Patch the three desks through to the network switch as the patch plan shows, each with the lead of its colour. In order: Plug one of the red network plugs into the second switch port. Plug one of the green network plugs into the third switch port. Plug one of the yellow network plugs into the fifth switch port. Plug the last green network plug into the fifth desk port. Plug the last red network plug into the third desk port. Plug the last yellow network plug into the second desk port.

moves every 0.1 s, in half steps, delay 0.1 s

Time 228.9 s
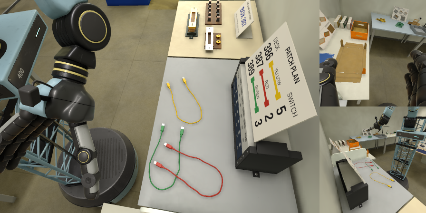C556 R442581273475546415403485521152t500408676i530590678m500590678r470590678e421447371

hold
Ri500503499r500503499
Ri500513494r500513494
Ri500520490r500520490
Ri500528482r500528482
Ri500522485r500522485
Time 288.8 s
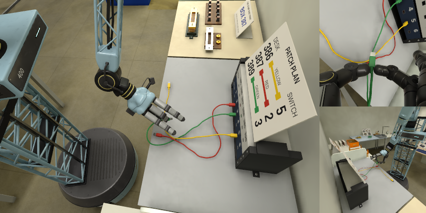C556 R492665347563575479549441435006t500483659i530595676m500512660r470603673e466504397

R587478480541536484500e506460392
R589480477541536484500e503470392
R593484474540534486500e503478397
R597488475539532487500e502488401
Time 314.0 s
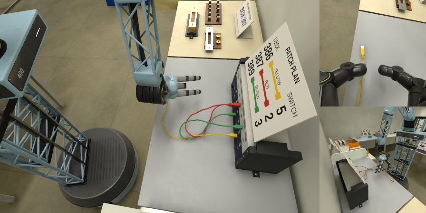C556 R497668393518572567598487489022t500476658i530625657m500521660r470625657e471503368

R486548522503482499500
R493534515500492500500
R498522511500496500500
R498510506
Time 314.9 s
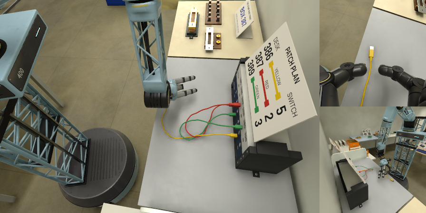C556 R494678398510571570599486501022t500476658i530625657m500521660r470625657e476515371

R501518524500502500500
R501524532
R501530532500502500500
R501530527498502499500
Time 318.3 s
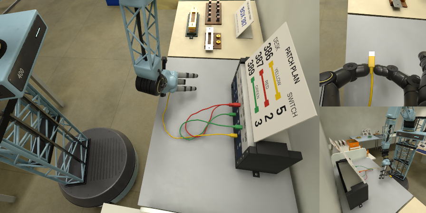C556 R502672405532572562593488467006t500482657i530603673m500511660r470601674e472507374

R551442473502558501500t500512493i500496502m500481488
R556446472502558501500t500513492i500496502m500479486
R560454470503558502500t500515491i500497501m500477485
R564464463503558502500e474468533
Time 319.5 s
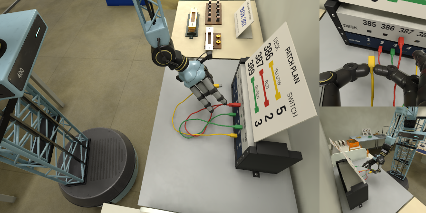C556 R543656377569572495497496400006t500482658i530594676m500511661r470602674e463495391

R550514478498516499500
R538510489498508499500
R525504495
R513502499t500515491m500477485
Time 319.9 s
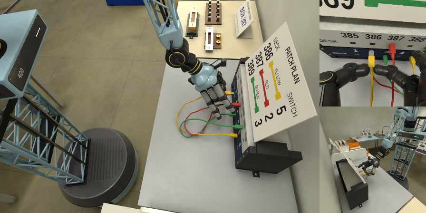C556 R554659372568572485483497402006t500482658i530594676m500511661r470602674e465502395

Rt500512494i500497501m500482489r500504497
Rt500508496i500496502m500488493r500503498
Ri500498501r500505497
Ri500508496
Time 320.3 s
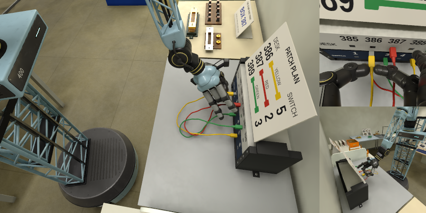C556 R556659371568572485483496402006t500482658i530592677m500512661r470601675e466503395

Ri500515492
Ri500515492r500506496
Ri500515491r500506496
Ri500514491
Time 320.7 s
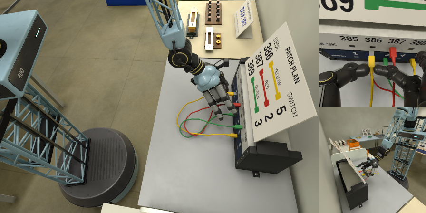C556 R556659371568571485483496402006t500482658i530604671m500512661r470605672e466503395

Ri500514490r500506496
Ri500511492r500506496
Ri500508494r500505496
hold
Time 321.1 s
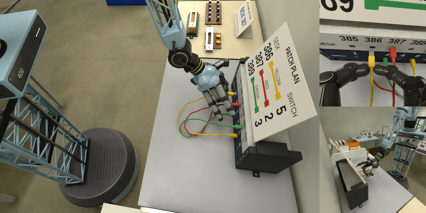C556 R556659371568571485483496402006t500482658i530619661m500512661r470611668e466503395

hold
R504500498497502501500
R508502495497504501500
R511502498497504501500
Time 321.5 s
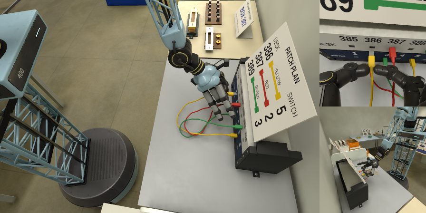C556 R556659371568571484482495402006t500482658i530624657m500512661r470610669e465503397

R511500498496504502500
R511500498
R510500499498502499500
R509500497
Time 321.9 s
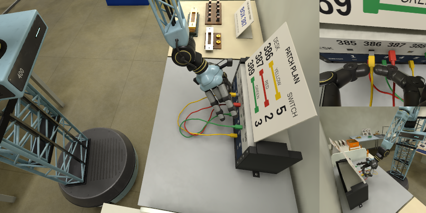C556 R558660371567572481480493402006t500482658i530624657m500512661r470610669e465505400

R508500498
hold
R506500499
hold
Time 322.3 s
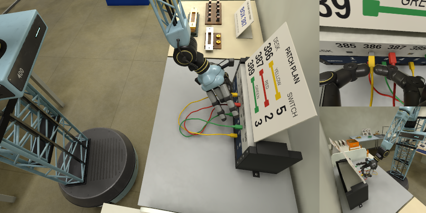C556 R560660370567571480479493402006t500482658i530624657m500512661r470610669e465506401

hold
R506500499
R510500499498502499500
R514500497
R516500498
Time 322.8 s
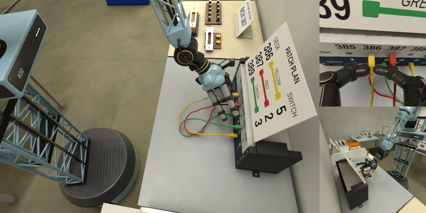C556 R560660370567571479478492403006t500482658i530624657m500512661r470610669e465507402

R521498497500500500500
R524498496
R527500496i500502498r500506496
R522500495
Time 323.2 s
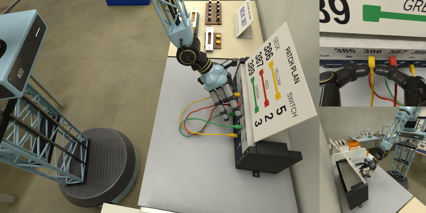C556 R562660370567572479478492403007t500482657i530624657m500512660r470610669e466508402

R522500495
Rr500505496
Rr500505496
Rr500505496
R519500496
R514500497
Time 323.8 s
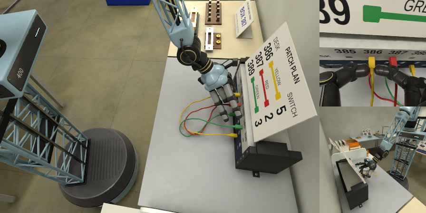C556 R563660370567572479478492403007t500482657i530626656m500513660r470615665e466508402

R508500498
R504500498
R501500498
hold
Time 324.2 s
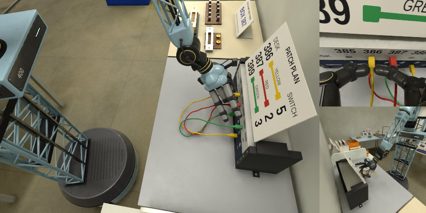C556 R562660370567571479478492403007t500482657i530626656m500512660r470616664e466508402

Rr500505496
hold
Rr500505496
Rt500506497m500490495
R503500499t500502499m500497499r500499501
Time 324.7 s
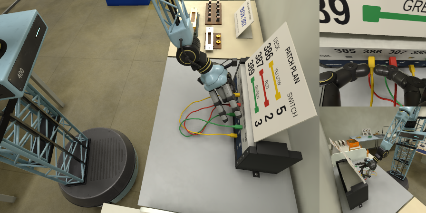C556 R562660370567571479478492403007t500482658i530626656m500512660r470621661e466507402

Rt500499500m500501500r500497502
R503498499
R501496498t500498500m500501500
R496484500m500501500r500499501
R486472500t500496500m500503500r500501500
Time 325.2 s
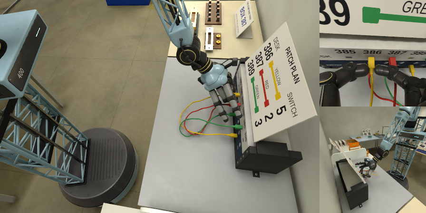C556 R562659370567571479478492403009t500481658i530626656m500513660r470618663e465507402

R467458495499498497500t500494500m500508500r500502499e480454494
R447448487500496493500t500491501i500499501m500511500r500504496e476442482
R428450472501496487500t500489501m500513500r500504496e481438464
R414458461504494483500t500488502m500513500r500505496e488446449
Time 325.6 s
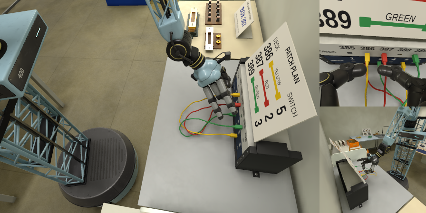C556 R554649368570568481480493402023t500474658i530626656m500521660r470620661e461498400

R413464458505494482500t500488504m500512501r500504497e494462451
R421470461503494481500t500492502e498476456
R434476469504494483500t500496500m500505501e501486465
R448482473503496488500
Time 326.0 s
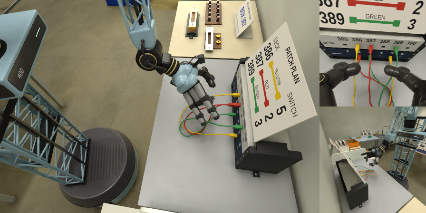C556 R536641360579559485483498401048t500463660i530625656m500534661r470625657e459488390

R465488480503498492500t500500499
R479494489500498496500
R490496493r500501499
hold
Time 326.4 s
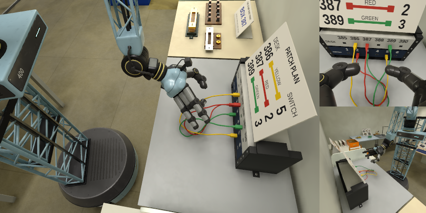C556 R529639357582555488485500401049t500463659i530625656m500535661r470624658e459487386

R500500500501500498500
hold
hold
hold
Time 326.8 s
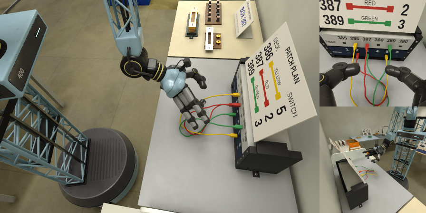C556 R529639356583555488485500401049t500463659i530625656m500535661r470623658e460487386

hold
hold
hold
hold
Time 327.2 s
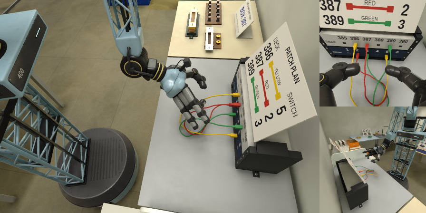C556 R529639356583555488485500401049t500463659i530625656m500535661r470623658e460487386

hold
hold
hold
hold
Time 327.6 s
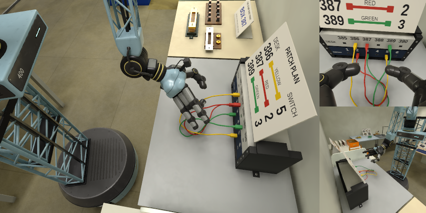C556 R529639356583555488485500401049t500463659i530625656m500535661r470623658e460487386

done
